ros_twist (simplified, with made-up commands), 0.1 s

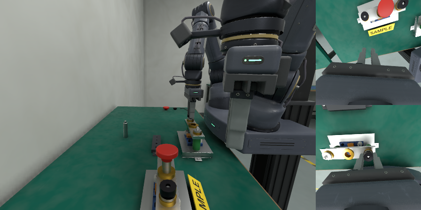R 277 48 117, 0 0 -100, 4 -100 0, 27. L 302 486 217, 0 0 -100, -35 -94 0, 15. Base. Camera 413 696 314, 2 -97 -23, -100 -2 1

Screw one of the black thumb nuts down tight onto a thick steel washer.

right_twist: {linear: {x: 0.000, y: 0.000, z: 0.000}, angular: {x: 0.00, y: 0.00, z: -2.04}}
right_gripper: {position: 0.000}
left_twist: {linear: {x: 0.000, y: 0.000, z: 0.000}, angular: {x: 0.00, y: 0.00, z: 0.00}}
left_gripper: {position: 0.015}
cmd_vel: {linear: {x: 0.000, y: 0.000}, angular: {z: 0.00}}
